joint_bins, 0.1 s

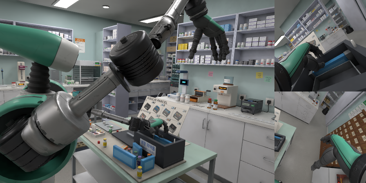R joints 135 17 -81 45 -95 99 -152, 568 -135 556, -1 0 -100, 100 0 -1, 96, tips 15 -12 123, 21 106 124, 4 106 125, -13 107 122, -28 104 102. L joints 66 50 -76 105 -5 -68 88, 639 223 129, 59 16 -79, -76 -21 -62, 21, tips 15 -29 125, 24 -65 126, 6 -65 126, -10 -40 64, -22 -39 57. Torso joints 285. Base. Camera 96 -665 523, 38 91 -15, 93 -38 4

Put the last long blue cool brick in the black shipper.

128 128 128 128 128 128 128 255 128 128 128 128 128 128 128 128 128 128 128 128 128 128 128 128 128 128 128 128 128 128 56 128 128 128 128 128 128 128 128 128 128 128 128 128 128 129 128 128 128 128
